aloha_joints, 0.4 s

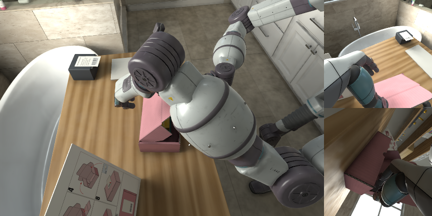R joints 50 45 -60 120 -38 -47 -2, 722 -122 105, 93 -37 -7, 38 93 4, 0, tips 22 44 153, 33 61 154, 5 64 152. L joints 77 12 -25 85 46 -106 36, 803 16 255, -35 -31 -89, -94 17 31, 85, tips 21 -5 153, 30 -111 154, 6 -111 155. Torso joints 496. Base. Camera 798 406 723, -7 -59 -81, -99 14 -2
[1.351, 0.201, -0.443, 1.488, 0.800, -1.844, 0.635, 0.72, 0.021, -0.005, 0.153, 0.030, -0.111, 0.154, 0.006, -0.111, 0.155, 0.875, 0.784, -1.049, 2.091, -0.663, -0.828, -0.026, 0.00, 0.022, 0.044, 0.153, 0.033, 0.061, 0.154, 0.005, 0.064, 0.152, 0.496, 0.000, 0.000, 0.000]

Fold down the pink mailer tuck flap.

[1.343, 0.203, -0.482, 1.414, 0.975, -1.784, 0.896, 0.72, 0.021, -0.005, 0.153, 0.030, -0.111, 0.154, 0.006, -0.110, 0.155, 0.873, 0.782, -1.049, 2.088, -0.666, -0.830, -0.024, 0.00, 0.032, 0.072, 0.142, 0.029, 0.043, 0.145, 0.007, 0.056, 0.148, 0.496, 0.000, 0.000, 0.000]
